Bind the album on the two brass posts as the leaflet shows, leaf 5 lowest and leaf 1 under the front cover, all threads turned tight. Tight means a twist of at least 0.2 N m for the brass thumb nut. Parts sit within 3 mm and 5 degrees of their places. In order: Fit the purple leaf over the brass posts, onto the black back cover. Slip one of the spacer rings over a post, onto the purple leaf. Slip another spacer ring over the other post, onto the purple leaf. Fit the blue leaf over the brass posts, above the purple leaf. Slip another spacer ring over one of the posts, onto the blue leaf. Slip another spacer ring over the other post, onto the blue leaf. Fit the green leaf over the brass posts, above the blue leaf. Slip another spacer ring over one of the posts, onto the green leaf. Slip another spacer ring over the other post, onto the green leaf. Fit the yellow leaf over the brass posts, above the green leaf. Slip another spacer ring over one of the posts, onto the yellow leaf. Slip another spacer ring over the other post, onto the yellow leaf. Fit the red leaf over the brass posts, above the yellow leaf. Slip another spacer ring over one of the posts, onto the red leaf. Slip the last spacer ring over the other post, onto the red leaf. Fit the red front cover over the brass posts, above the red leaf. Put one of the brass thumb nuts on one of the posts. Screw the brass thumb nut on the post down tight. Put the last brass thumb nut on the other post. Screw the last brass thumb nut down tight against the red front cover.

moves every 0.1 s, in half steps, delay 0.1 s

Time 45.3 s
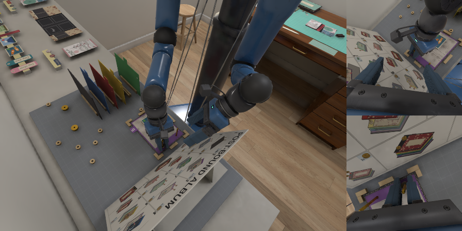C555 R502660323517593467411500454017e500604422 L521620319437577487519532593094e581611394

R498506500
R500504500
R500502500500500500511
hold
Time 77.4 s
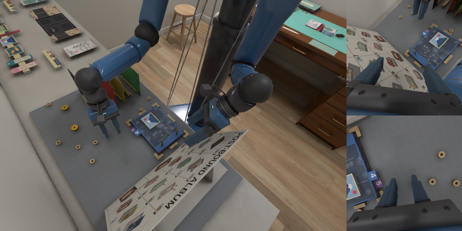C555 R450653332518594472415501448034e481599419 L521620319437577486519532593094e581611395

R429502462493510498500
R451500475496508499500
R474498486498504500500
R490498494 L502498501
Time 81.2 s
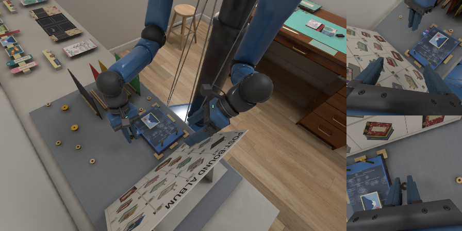C555 R476648325522593470419500441016e489601418 L521619319437577486519532593094e581611395

R591488503500490500500
R579488502500490498500
R554492501
R531496501500496500500
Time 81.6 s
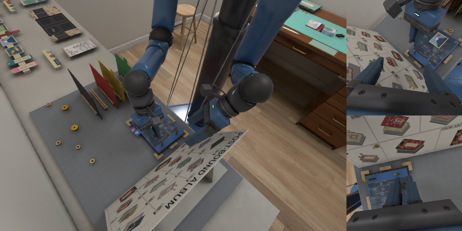C555 R496645326524593472425500434016e496603420 L521619319437577486519532593094e581611395

R512498499
R502498500
hold
hold
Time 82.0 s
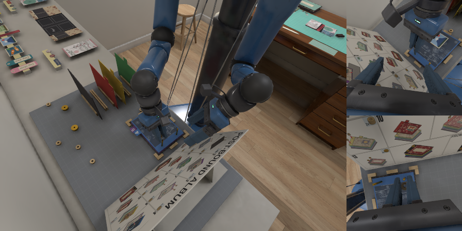C555 R500644326525593472426500433016e498603420 L521619319437577486519532593094e581611395

hold
R502500500
R501500498
R505500495
R507500494
R507500494
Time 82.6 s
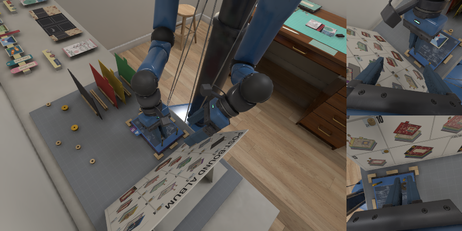C555 R501644325525593472426500433016e498603419 L521619319437577486519532593094e581611395

R506502492
R507504494
R505506497
R503506497
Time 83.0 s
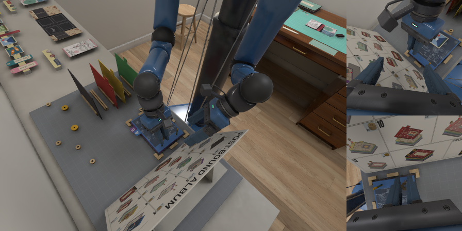C555 R502645323525593472426500433016e498602418 L521619319437577486519532593094e581611395

R501508498
R500510500
R500510502
R500510500
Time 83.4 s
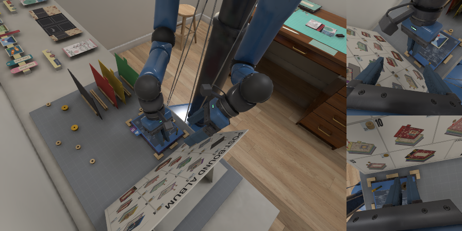C555 R503647323525593472426500433016e498602418 L521619319437577486519532593094e581611395

R500510500
R500510500
R500512502
R500510500
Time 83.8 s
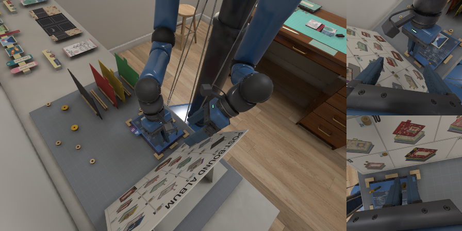C555 R503649323525593472426500433016e498602418 L521619319437577486519532593094e581611395

R500510500
R500510500
R500510502
R500510500
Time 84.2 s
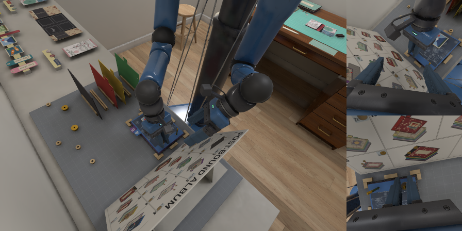C555 R503652323525593472426500433016e499602419 L521619319437577486519532593094e581611395

R500510500
R500510500
R500510500
R500510500
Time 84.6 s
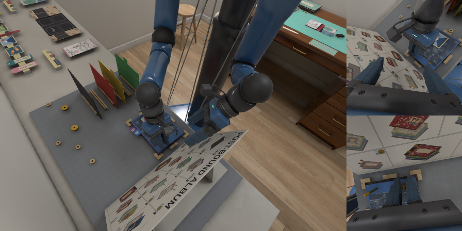C555 R503654323525593472426500433016e499602419 L521619319437577486519532593094e581611395

R500510500
R500510500
R500510500
R500510502
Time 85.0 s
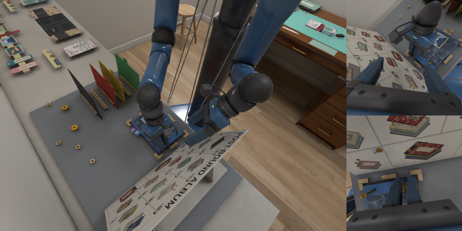C555 R503657323525593472426500433016e499602419 L521619319437577486519532593094e581611395

R500508502
R500506500
R500504500500500500512
hold
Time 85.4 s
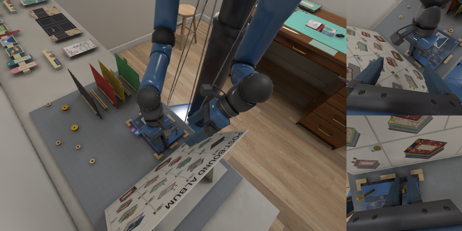C555 R503659323525593472426500433016e499602419 L521619319437577486519532593094e581611395

R500500500
hold
hold
hold
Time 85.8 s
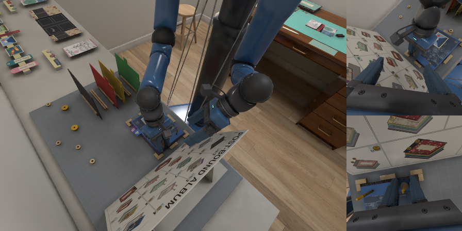C555 R503659323525593472426500433028e499602419 L521619319437577486519532593094e581611395

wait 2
R500492500
R500480500
R500458500
R500438500
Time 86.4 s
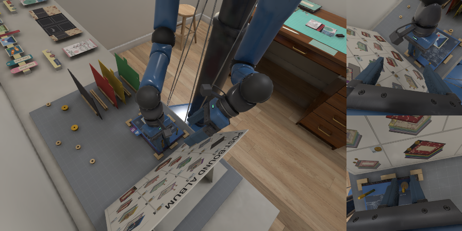C555 R503657323525593472426500433028e499602419 L521619319437577486519532593094e581611395

R498424499500506498500
R491420496500510498506
R469440491498518499500
R447466484496526499500
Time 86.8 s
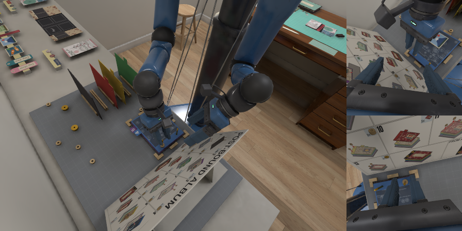C555 R502641323524592471423500436028e498602418 L521619319437577486519532593094e581611395

R425494477495530497500
R405516472495532497500
R396530472496532499500
R396532470494532499500
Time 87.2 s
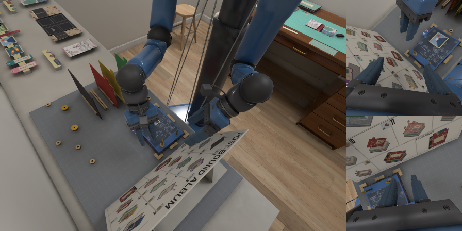C555 R486638318519591463411500455034e493600416 L521619319437576486519532593094e581611395

R394532470494532499500
R394532472494532499500
R394530472494532499500
R394530472494532499500
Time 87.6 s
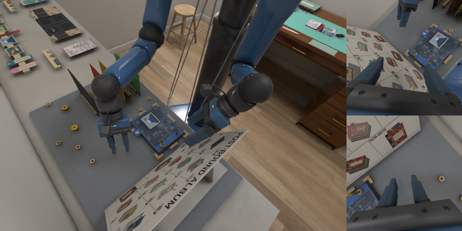C555 R462646312510589456403499478034e485597412 L521619319437577486519532593094e581611395

R403530474496530499500
R417526479496526499500
R443516485496518499500
R469508493498510500500
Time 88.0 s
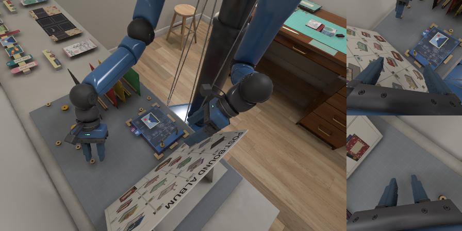C555 R439653306500587451400501502034e475587404 L521619319437577486519532593094e581611395

R489502497
R498500499498502500500
hold
hold
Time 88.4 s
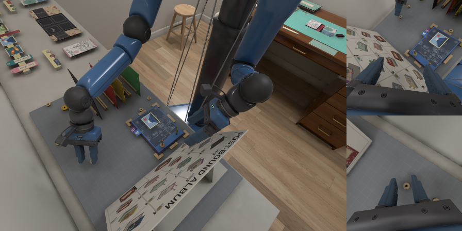C555 R437653305498587450400501505034e474586404 L521619319437577486519532593094e581611395

R500504502500500502500
R500510502
R500520502
R499530502
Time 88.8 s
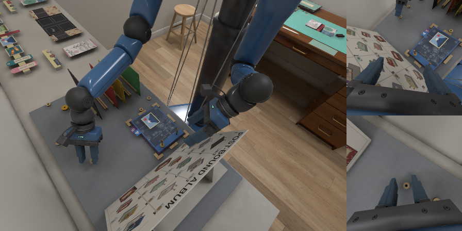C555 R437655306497587450400500505034e474587404 L521619319437577486519532593094e581611395

R499530502
R500524502
R500516502
R500508500
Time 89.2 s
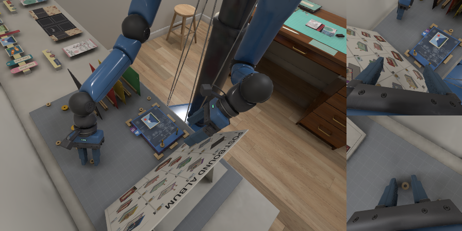C555 R436661306497587450400500505034e473585402 L521619319437577486519532593094e581611395

hold
hold
R500500500500500502474
hold
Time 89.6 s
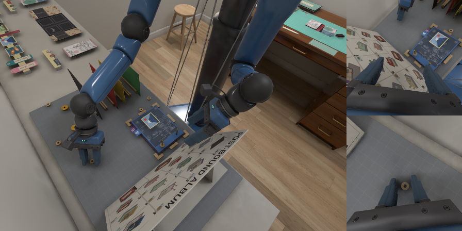C555 R436662306497587450400500505034e473584402 L521619319437577486519532593094e581611395

hold
hold
hold
hold
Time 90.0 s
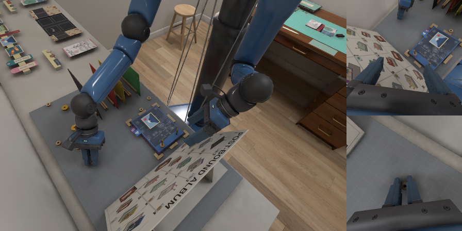C555 R437662306497587450400499505017e473584402 L521619319437577486519532593094e581611395

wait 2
R500494500
R500484502
R507470502501498498500
R516462506
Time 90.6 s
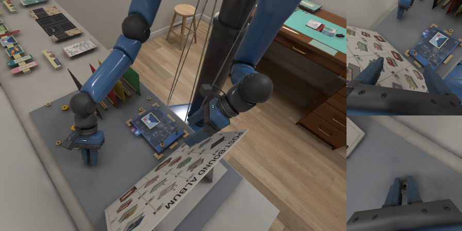C555 R437660306497587451400499505017e474586403 L521619319437577486519532593094e581611395

R539462515500494498500
R564468528500488500500
R585476537500482500500
R599482544500480500500
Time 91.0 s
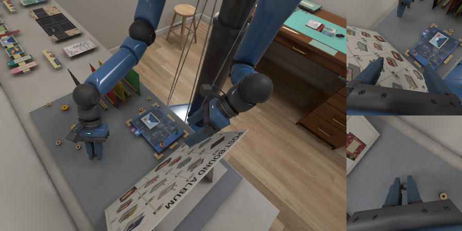C555 R445652309500587451400500500017e480593410 L521619319437577486519532593094e581611395

R605486544500480500500
R605488544500480498500
R605490544500480498500
R605490544500478500500
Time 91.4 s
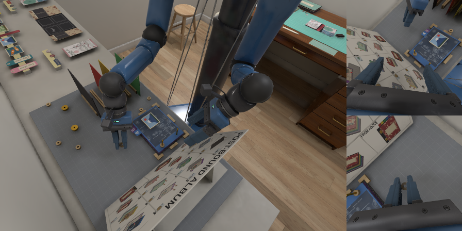C555 R467649319507587451401500485017e490603423 L521619319437577486519532593094e581611395

R605488544500478500500
R604488547500480498500
R606488546501480498500
R603488545502480500500
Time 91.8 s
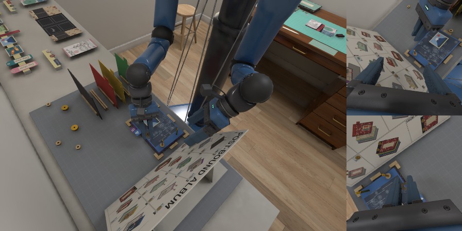C555 R490646329514587452405499470017e498608434 L521619319437577486519532593094e581611395

R596488541500480500500
R583490536500484498500
R558494525500488498500
R532496513
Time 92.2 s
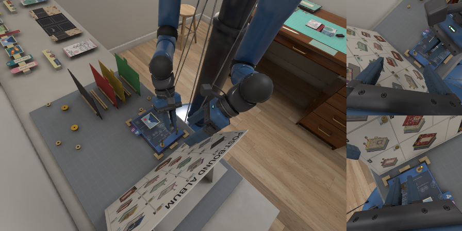C555 R511643338521587455410499457017e503611442 L521619319437577486519532593094e581611395

R514500505
R502500501502498500500
hold
R500500500500500500500
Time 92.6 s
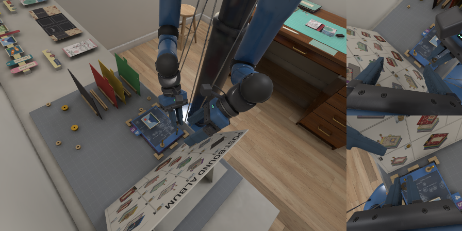C555 R515643340523587456411500454017e504611443 L521619319437577486519532593094e581611395

hold
hold
hold
R501500498
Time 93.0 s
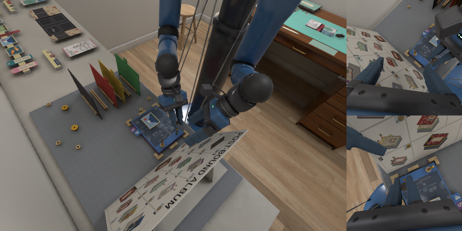C555 R515643340523587456411500454017e504611443 L521619319437577486519532593094e581611395

R502502493
R504504491
R504504493
R504502493
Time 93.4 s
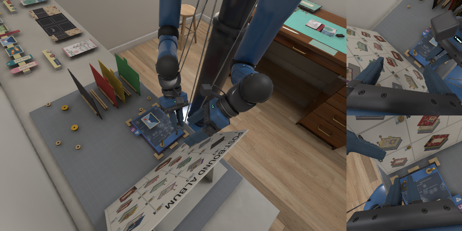C555 R516644338523587456411500454017e504611442 L521619319437577486519532593094e581611395

R504502491
R504504491
R505508495
R503510497
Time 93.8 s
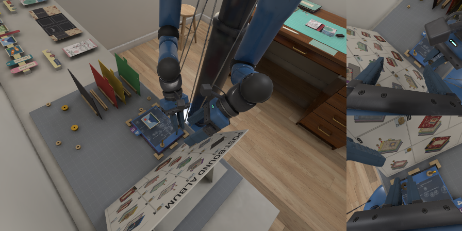C555 R517645336523587456411500454017e504610440 L521619319437577486519532593094e581611395

R500510500
R500510500
R500510500
R500510500
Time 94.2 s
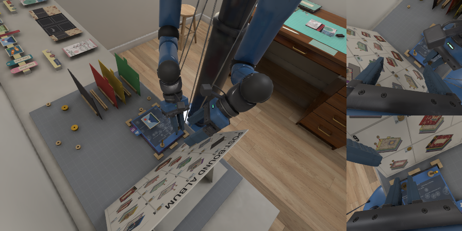C555 R517647336523587456411500454017e504610441 L521619319437577486519532593094e581611395

R500510502
R500510500
R500510500
R500510500
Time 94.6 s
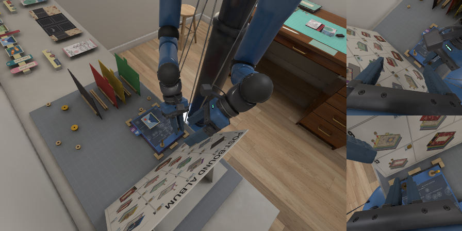C555 R517649336523587456411500454017e504610441 L521619319437577486519532593094e581611395

R500512500
R500510500
R500510500
R500510500
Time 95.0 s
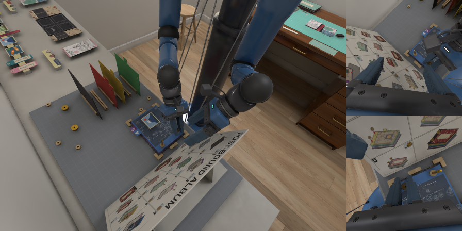C555 R517652336523587456411500454017e504610441 L521619319437577486519532593094e581611395

R500510502
R500510502
R500512500
R500512500
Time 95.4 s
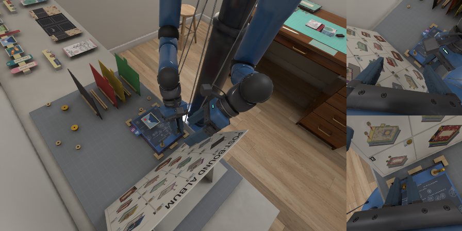C555 R517655336523587456411500454017e504611442 L521619319437577486519532593094e581611395

R500510500
R500510500
R500510500
R500508500
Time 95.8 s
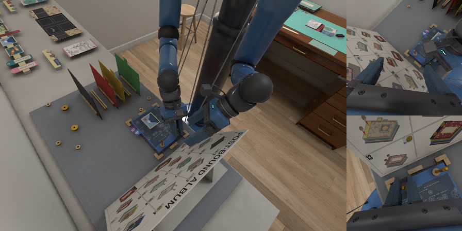C555 R517657336523587456411500454017e504611442 L521619319437577486519532593094e581611395

R500506500
R500504502500500500511
hold
R500500500
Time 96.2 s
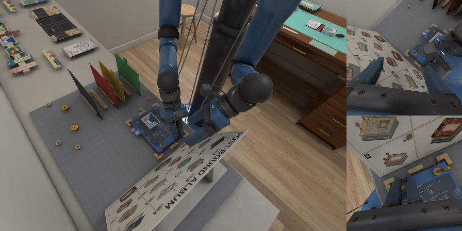C555 R517658336523587456411500454019e504611442 L521619319437577486519532593094e581611395

hold
hold
hold
R500492500
R500482500
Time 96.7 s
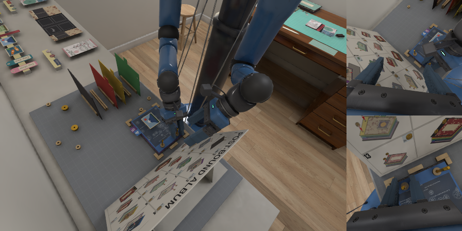C555 R517658336523587456411500454028e504611442 L521619319437577486519532593094e581611395

R500460500
R498440500
R491430506497498503500
R480426513494494508540 L499500502500500500460
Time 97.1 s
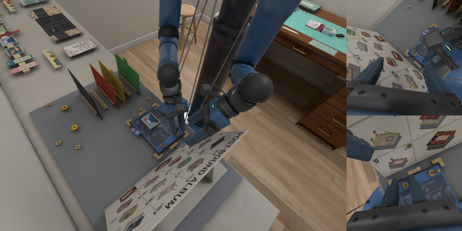C555 R516646337522586455411499454028e504611442 L521619319437577486519532593094e581611395

R462428523488490511540 L494502510502502500460
R444434534485486516540 L486504520504506501460
R434438543482482519540 L469506542509512504500
R431440546478480522536 L454510565512518507460
